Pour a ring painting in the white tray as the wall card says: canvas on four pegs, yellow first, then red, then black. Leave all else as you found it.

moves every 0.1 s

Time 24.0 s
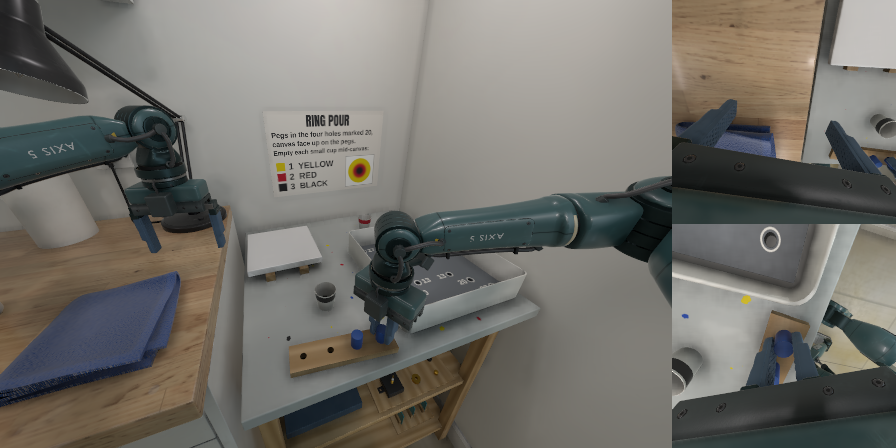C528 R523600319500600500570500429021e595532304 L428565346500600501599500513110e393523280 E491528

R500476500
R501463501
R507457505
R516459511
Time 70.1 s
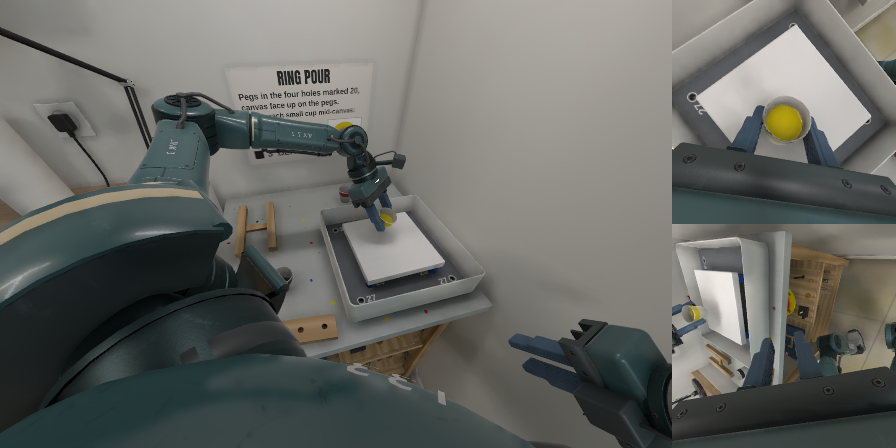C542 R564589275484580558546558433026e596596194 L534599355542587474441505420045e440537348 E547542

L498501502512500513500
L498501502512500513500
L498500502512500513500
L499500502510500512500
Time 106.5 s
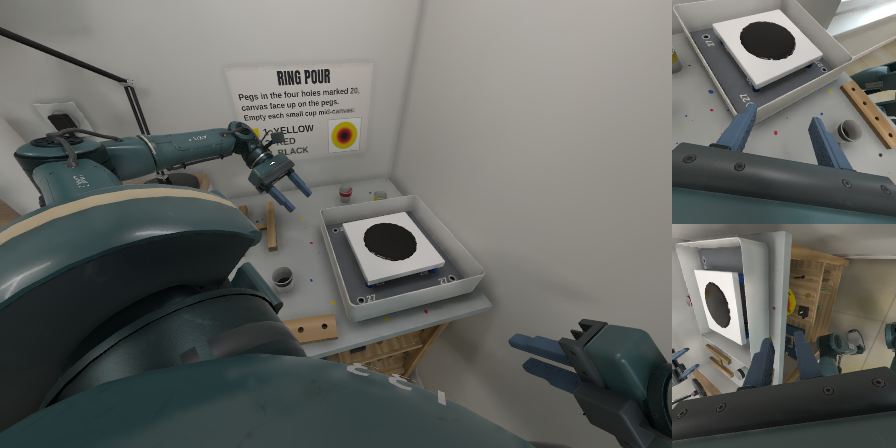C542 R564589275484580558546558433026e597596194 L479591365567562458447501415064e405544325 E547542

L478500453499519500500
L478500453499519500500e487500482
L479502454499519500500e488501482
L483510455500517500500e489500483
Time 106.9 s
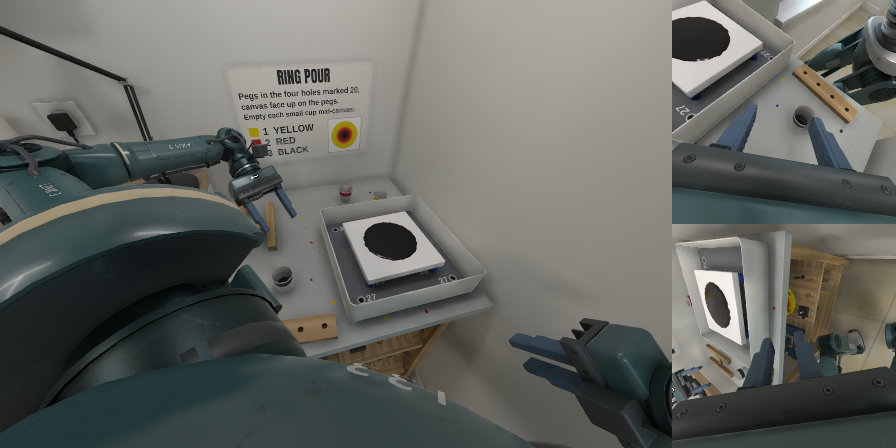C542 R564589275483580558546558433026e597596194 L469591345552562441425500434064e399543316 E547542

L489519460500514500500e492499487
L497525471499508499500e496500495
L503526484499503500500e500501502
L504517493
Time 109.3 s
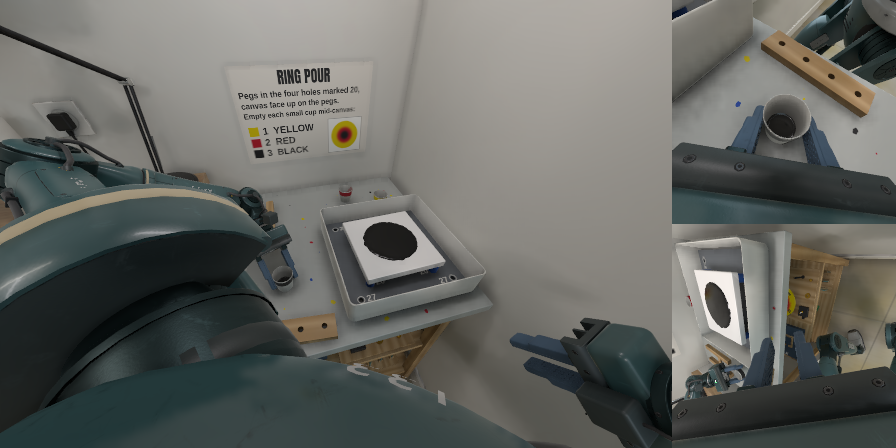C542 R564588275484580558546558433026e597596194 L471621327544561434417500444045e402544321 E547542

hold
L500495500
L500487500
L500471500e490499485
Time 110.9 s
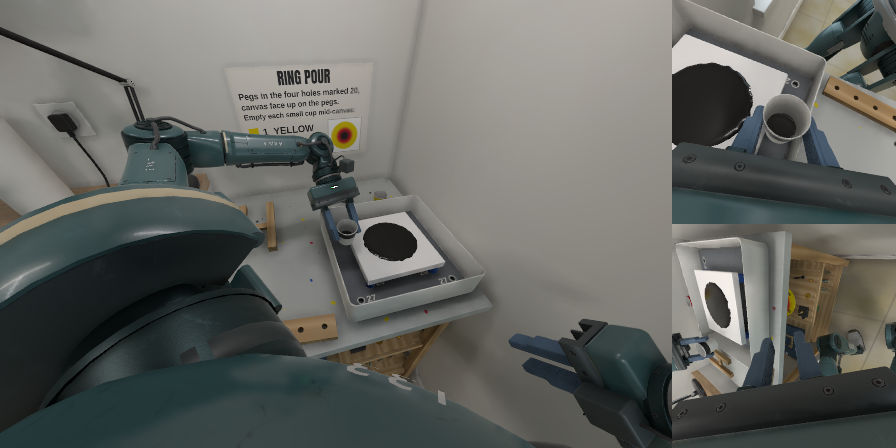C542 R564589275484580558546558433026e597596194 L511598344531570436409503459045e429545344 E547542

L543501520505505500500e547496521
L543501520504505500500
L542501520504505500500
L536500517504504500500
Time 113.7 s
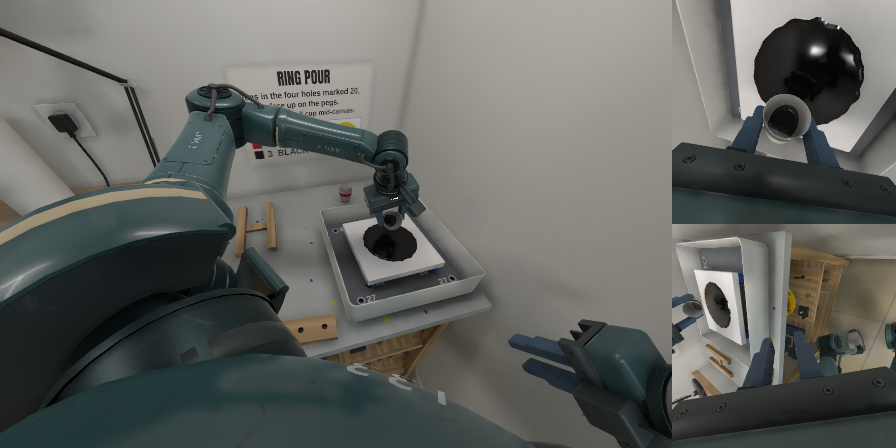C542 R564589275484580558546558433026e597596193 L538600359521594526404526486045e452535351 E547542

L500500499512500501500
L500501499512500501500
L500501499512500501500e507496501
L500500499513500500500
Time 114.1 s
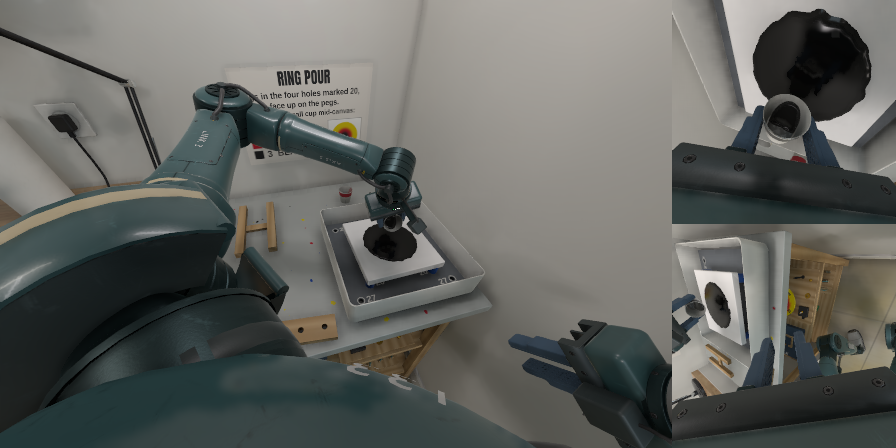C542 R564589275484580558546558433026e597596193 L538600358521588543404527491045e456534351 E547542

L500499499513500500500
L500499499512500501500
L500499499512500501500
L500498499512500501500
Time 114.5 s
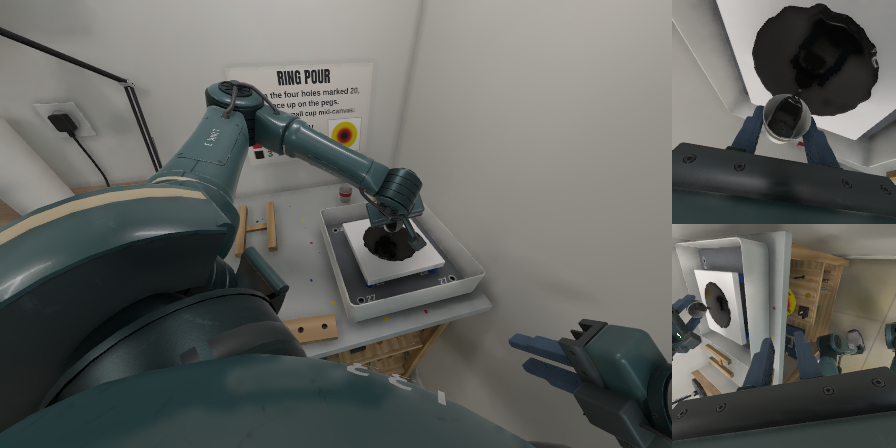C542 R564589275484580558546558433026e597596194 L538599358520578559404528496045e460534352 E547542

L500497498512500501500
L500497498513500501500
L500498498513500501500
L500498498512500501500
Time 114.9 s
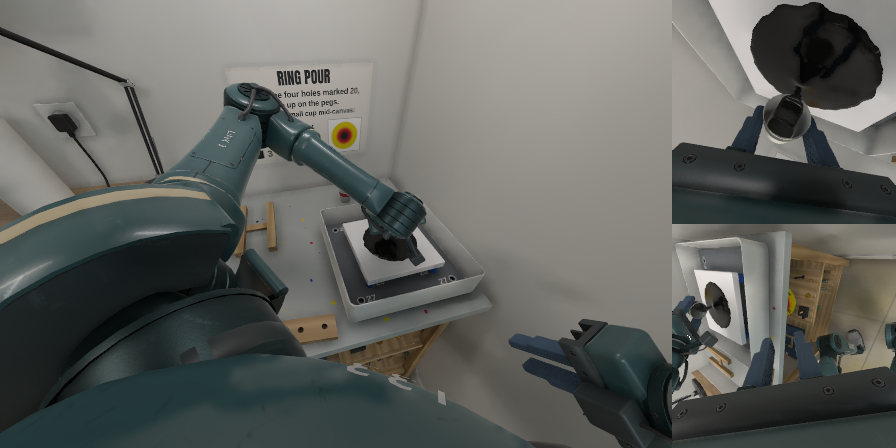C542 R564589275484580558546558433026e597596194 L538598357520565573404527501045e467534352 E547542

L500498498511500501500e516498500
L500497498510500500500
L501497498510500500500
L500498498510500501500
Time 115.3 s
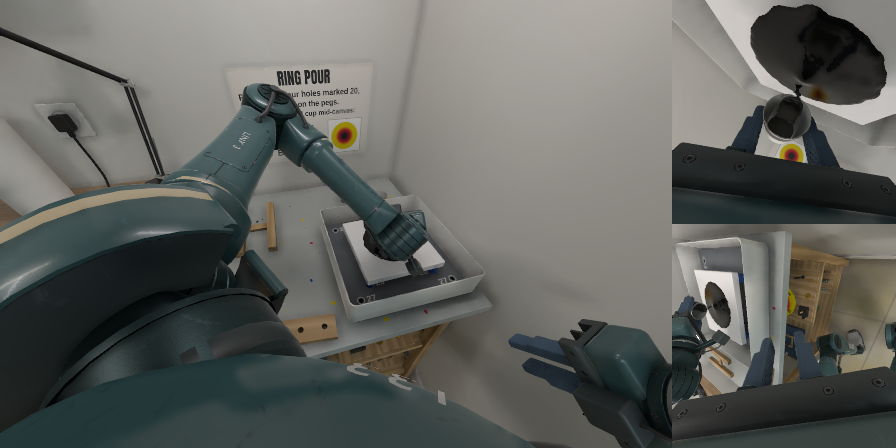C542 R564589275484580558546558433026e597596193 L538597356520553582404527506045e473535351 E547542

L500498498510500501500
L500498498510500501500
L500499498510500501500
L500499498508500500500
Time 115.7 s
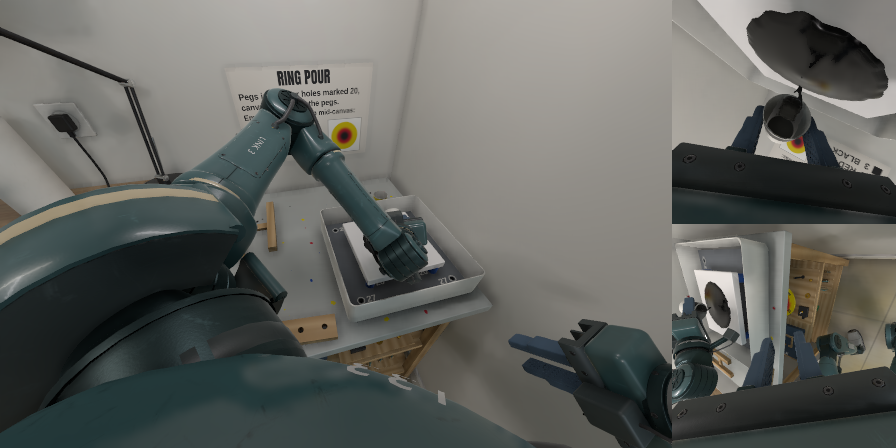C542 R564589275484580558546558433026e597596193 L538596355519540590404525510045e480537350 E547542

L500499499506500500500
L500499500504500500500
hold
hold
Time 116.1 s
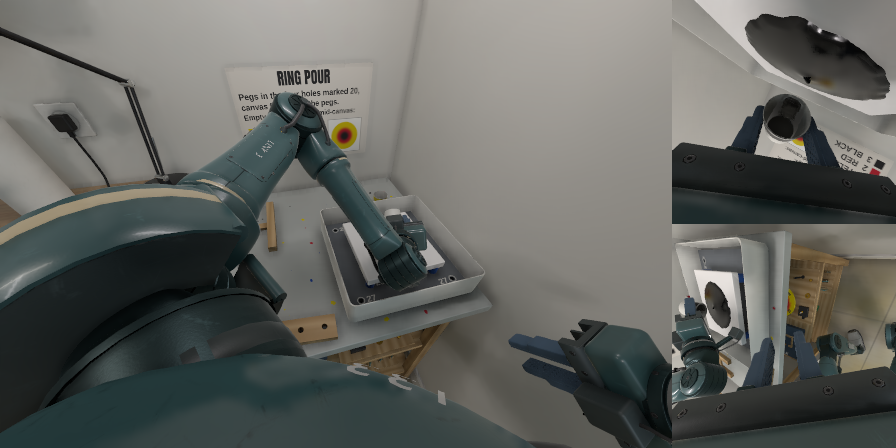C542 R564589275484580558546558433026e597596193 L538596355519534592404524511045e483538350 E547542

hold
hold
hold
hold
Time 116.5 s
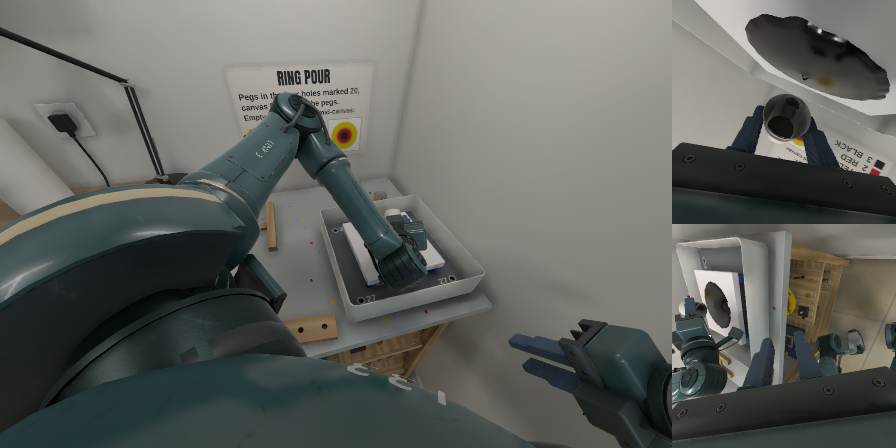C542 R564589275484580558546558433026e597596193 L538596355519534592404524511045e482538350 E547542

hold
hold
hold
hold
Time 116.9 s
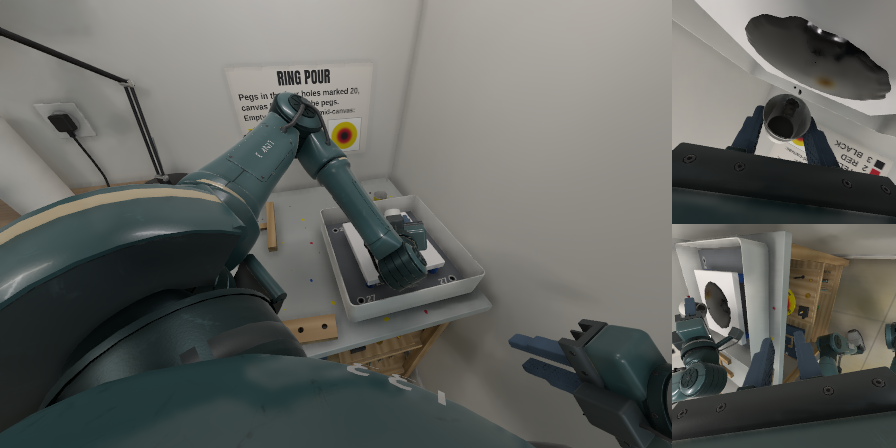C542 R564589275484580558546558433026e597596193 L538596355519534592404524511045e482538350 E547542

hold
hold
hold
hold
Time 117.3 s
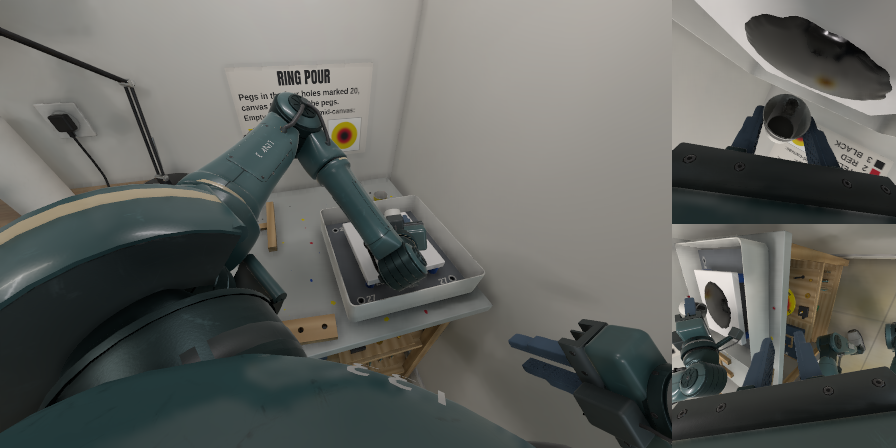C542 R564589275484580558546558433026e597596193 L538596355519534592404524511045e482538350 E547542

hold
hold
hold
hold
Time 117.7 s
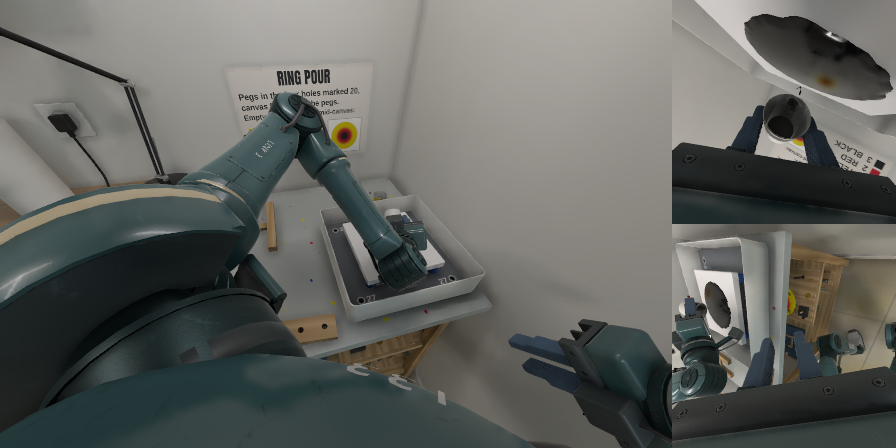C542 R564589275484580558546558433026e597596193 L538596355519534592404524511045e482538350 E547542

hold
hold
hold
hold
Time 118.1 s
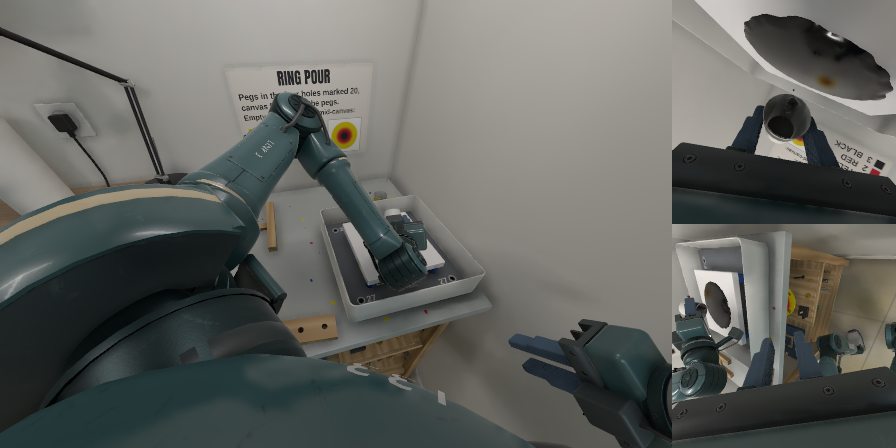C542 R564589275484580558546558433026e597596193 L538596355519534592404524511045e482538350 E547542

hold
hold
hold
hold
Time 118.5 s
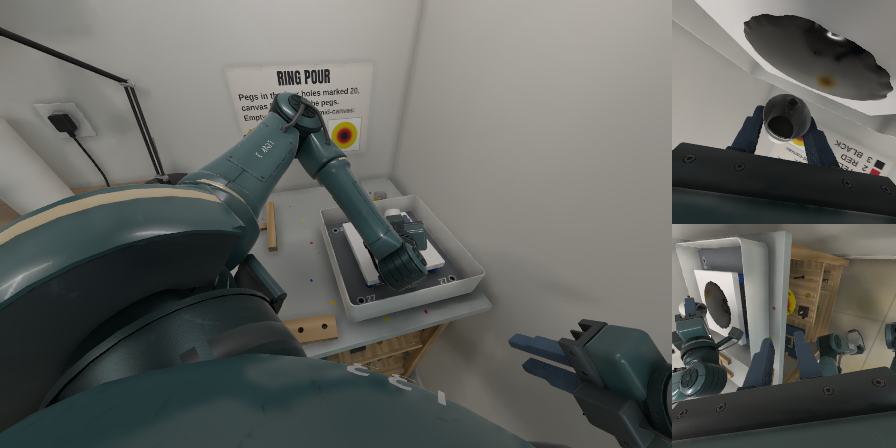C542 R564589275484580558546558433026e597596193 L538596355519534592404524511045e482538350 E547542

hold
hold
hold
hold
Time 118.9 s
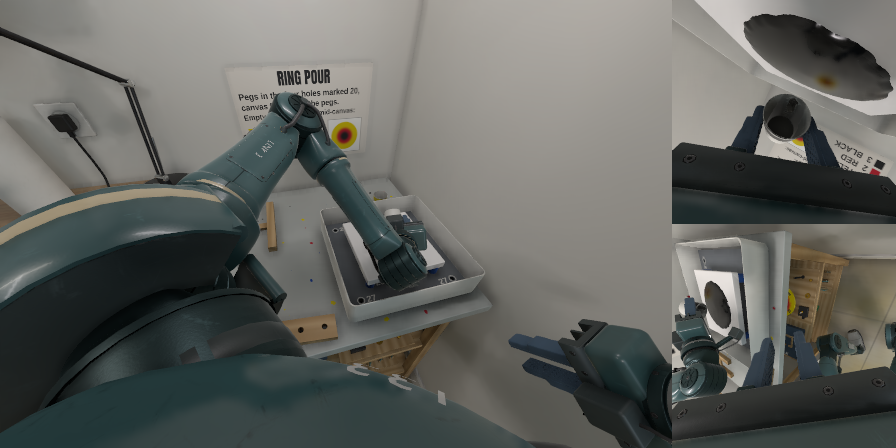C542 R564589275484580558546558433026e597596193 L538596355519534592404524511045e482538350 E547542

hold
hold
hold
hold
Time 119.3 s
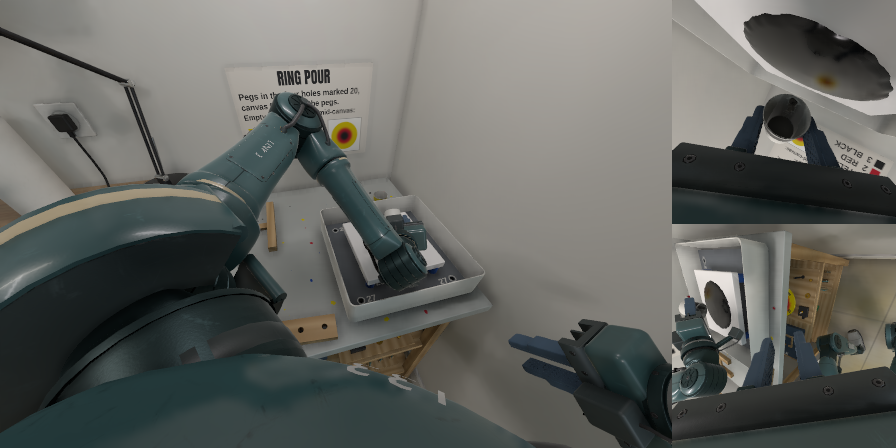C542 R564589275484580558546558433026e597596193 L538596355519534592404524511045e482538350 E547542

hold
hold
hold
hold
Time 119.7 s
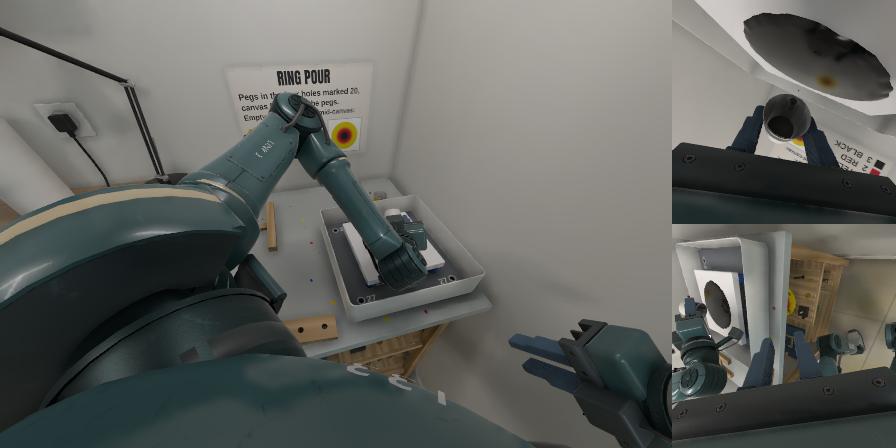C542 R564589275484580558546558433026e597596193 L538596355519534592404524511045e482538350 E547542

hold
hold
hold
hold
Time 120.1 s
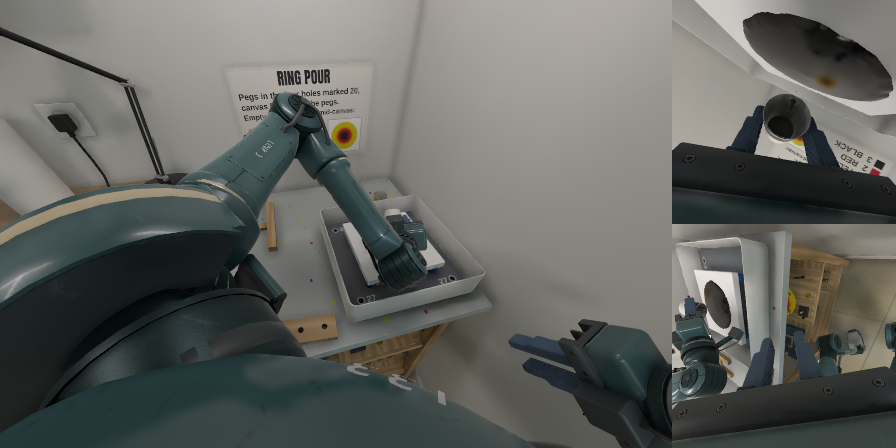C542 R564589275484580558546558433026e597596193 L538596355519534592404524511045e482538350 E547542

hold
hold
hold
hold
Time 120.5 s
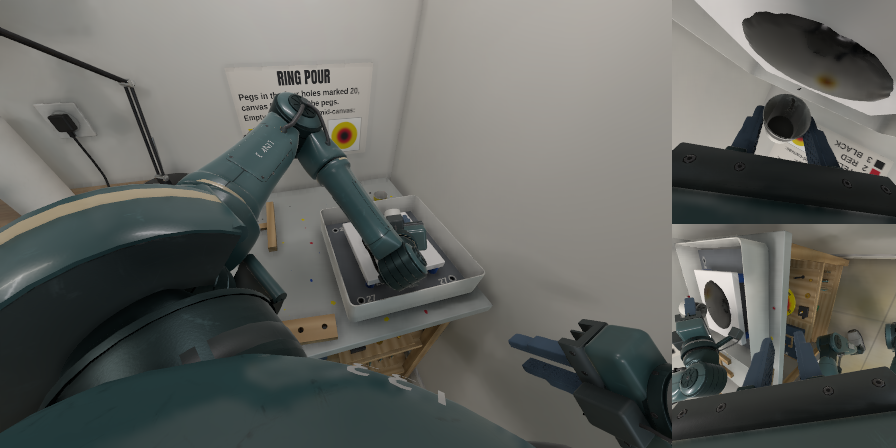C542 R564589275484580558546558433026e597596193 L538596355519534592404524511045e482538350 E547542

hold
hold
hold
hold
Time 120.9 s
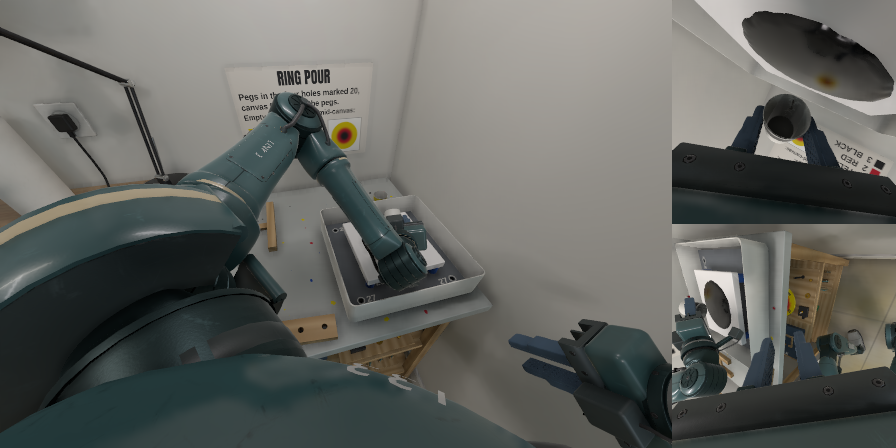C542 R564589275484580558546558433026e597596193 L538596355519534592404524511045e482538350 E547542

hold
hold
hold
hold
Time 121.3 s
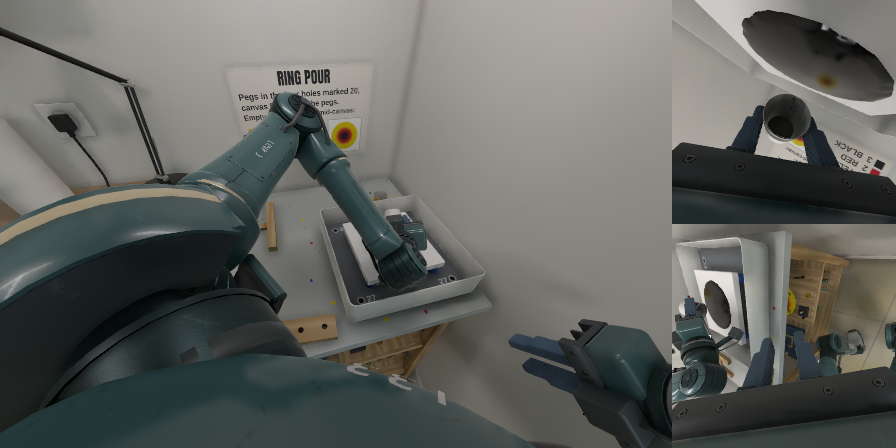C542 R564589275484580558546558433026e597596193 L538596355519534592404524511045e482538350 E547542

L500500500499500500500
L500501501495500500500
L500502502491500500500
L499503503486500499500
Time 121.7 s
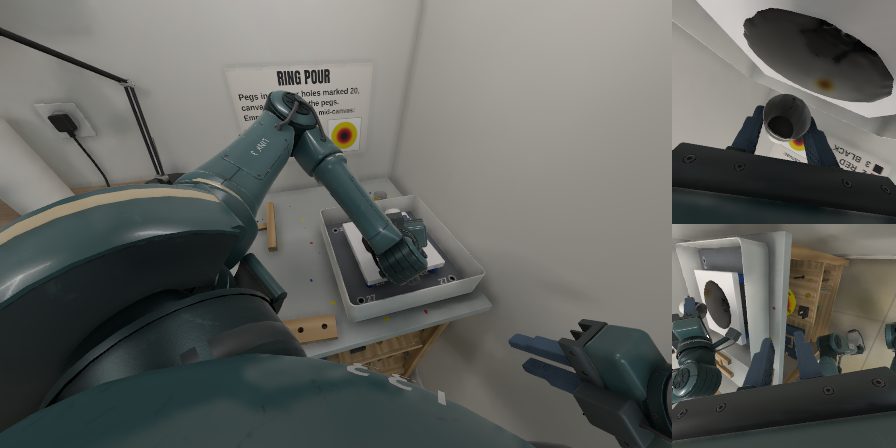C542 R564589275484580558546558433026e597596193 L538596355519541589404525510045e479537351 E547542

L499503504483500499500
L500503504483500499500
L500503503483500499500e477493500
L500504503482500499500
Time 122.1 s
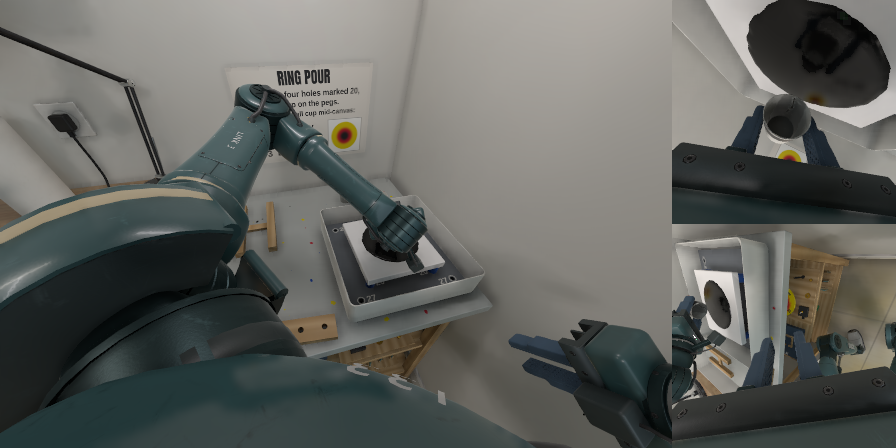C542 R564589275484580558546558433026e597596194 L538598357520562576404527503045e468534352 E547542

L500504503482500499500
L500504502482500499500
L499503502482500499500
L499502502482500499500
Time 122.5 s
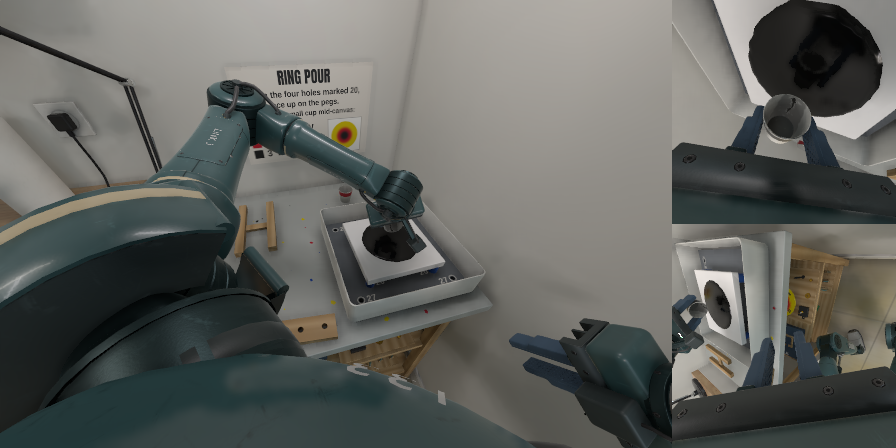C542 R564589275484580558546558433026e597596194 L538599358520580556404528495045e459533352 E547542

L500501501482500499500
L500500501482500499500
L500500501482500499500
L500500500482500499500e493499499
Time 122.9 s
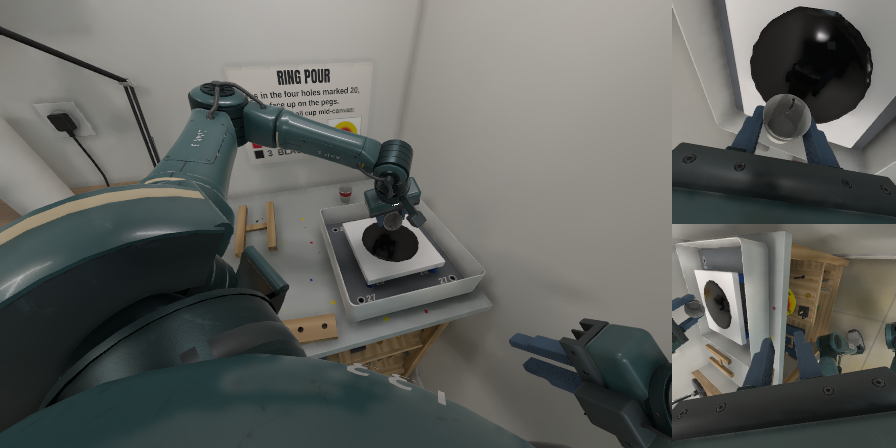C542 R564589275484580558546558433026e597596194 L538599358521592532404526488045e453534351 E547542

L497500499482499499500
L485500492483498499500
L472501485483497500500
L464500481483496500500
